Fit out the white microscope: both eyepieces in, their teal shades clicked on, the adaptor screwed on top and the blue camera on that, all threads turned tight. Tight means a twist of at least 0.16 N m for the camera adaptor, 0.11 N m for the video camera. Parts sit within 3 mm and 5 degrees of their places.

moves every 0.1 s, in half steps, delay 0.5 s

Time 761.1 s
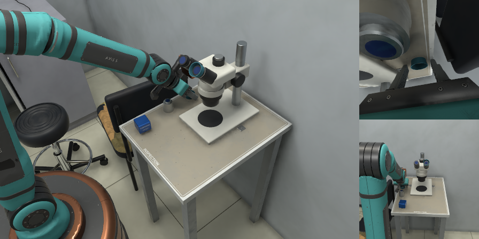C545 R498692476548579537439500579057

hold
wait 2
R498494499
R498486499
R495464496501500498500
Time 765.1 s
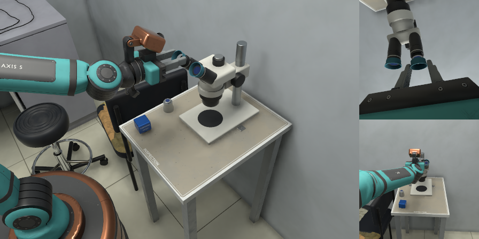C545 R491619433579513560439500579040

R502504504
R496496499
hold
hold
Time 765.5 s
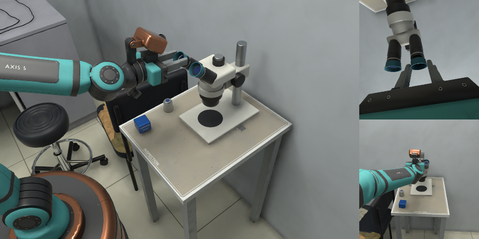C545 R492621434579513560439500579040

hold
hold
hold
hold
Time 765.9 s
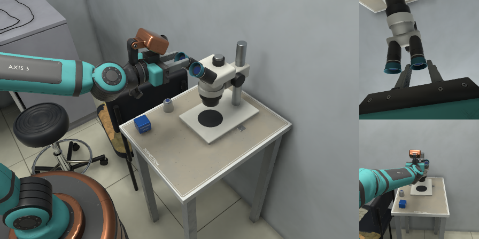C545 R493621434579513560439500579040

R495492496
R492488494
R489484491
R487484490
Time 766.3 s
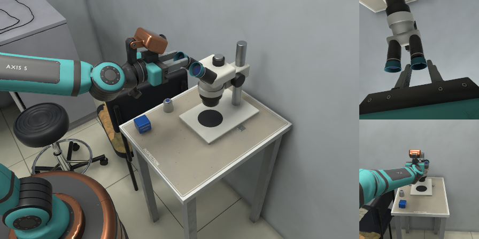C545 R492621434579513560439500579040

R490488493502500501500
hold
hold
R498496499
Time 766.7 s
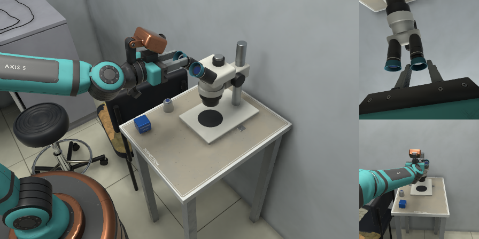C545 R492620433579513560439500579040

hold
hold
R500502503498498503500
R502504504495498506500
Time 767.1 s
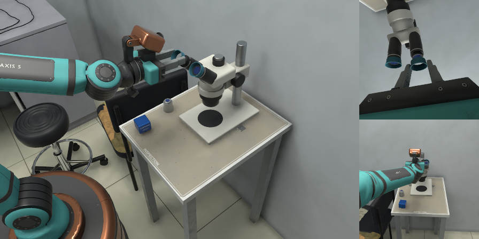C545 R491618432579513560439500579040

R505508506493496512500
R506508505493498512500
R503504502495498509500
R502502501
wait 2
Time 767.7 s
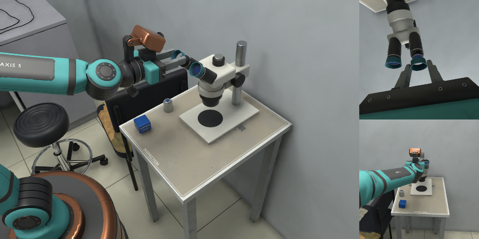C545 R491619432578515561439500579040

hold
hold
hold
R499500502
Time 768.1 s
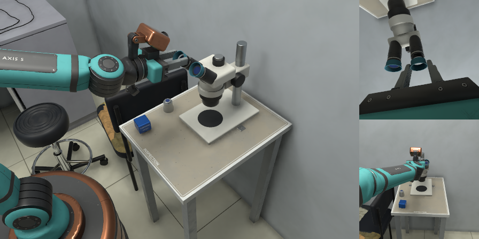C545 R492620433576521561438498578040

R500502503
hold
R500502503
R502502501
R503504502
R503504502
hold
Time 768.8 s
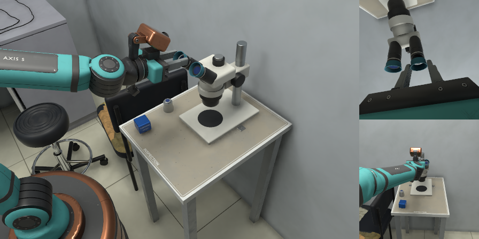C545 R492621433576521561438498578040

R499500502
hold
R500498500499500502500
hold
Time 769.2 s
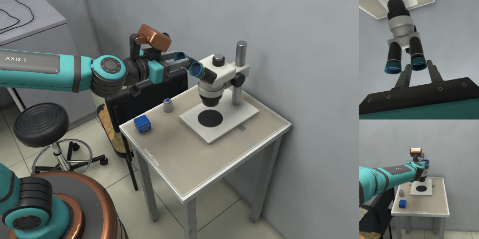C545 R493621434576521561438498578040

hold
hold
hold
R497498500501500498510
hold
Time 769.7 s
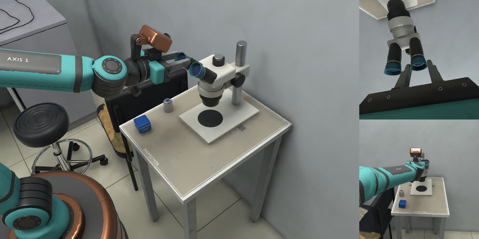C545 R493622434576521561438498578040

hold
R497496498
R495494496502500497500
R494490495503502492500
R488484493508502486500
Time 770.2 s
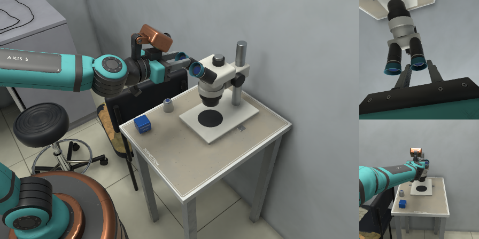C545 R493622434576522561438498578050

R483476489512502479500
R483476489513502480500
R486480489511502483500
hold
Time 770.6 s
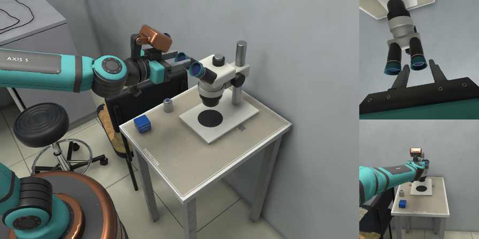C545 R493621434576520561438498578050

R496492495504502495500
hold
R498498499501500498500
hold
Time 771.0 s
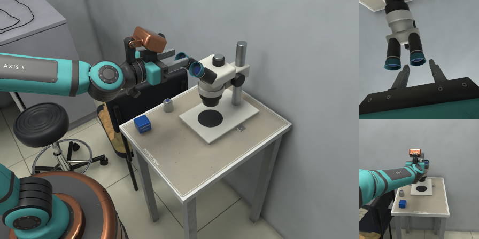C545 R491619432578509561438500579050

hold
hold
R497498500500500500474
hold
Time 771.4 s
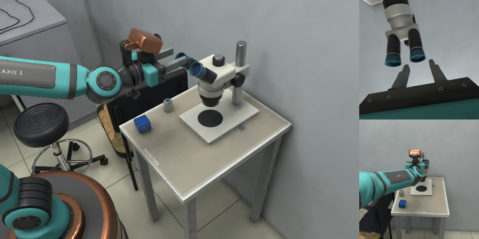C545 R491618432579506561439500579050

hold
hold
R500500500
R502504504
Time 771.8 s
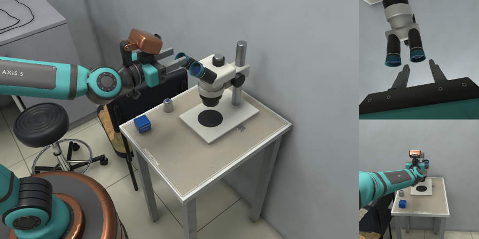C545 R491618432579505561439500579050

R507508508
R510514510
R514518511
R516518512
R517520513
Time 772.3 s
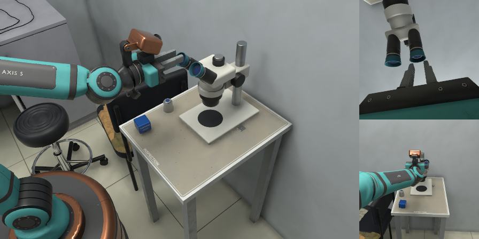C545 R491618432579505561439500579024

hold
R516520512
hold
hold
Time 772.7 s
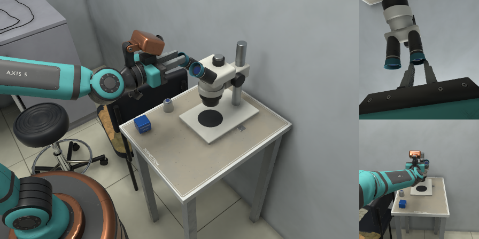C545 R492619433579505561439500579024

hold
R510512507
R503504502
hold
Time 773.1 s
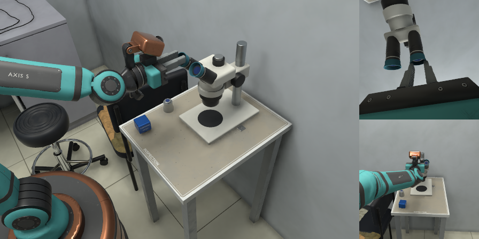C545 R492619433579503561439500579024

hold
hold
R505504504
hold
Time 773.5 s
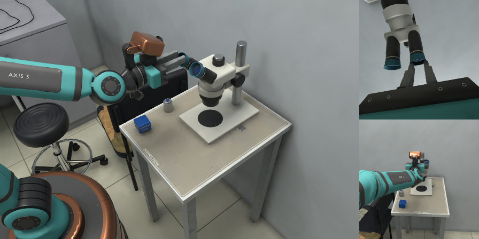C545 R492619433579503561439500579024

hold
R497494498
R489486491
R486484492
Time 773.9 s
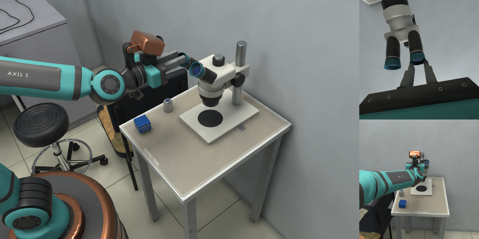C545 R492619433579504561439500579024

R488486493
hold
hold
hold
R494496498498502499527
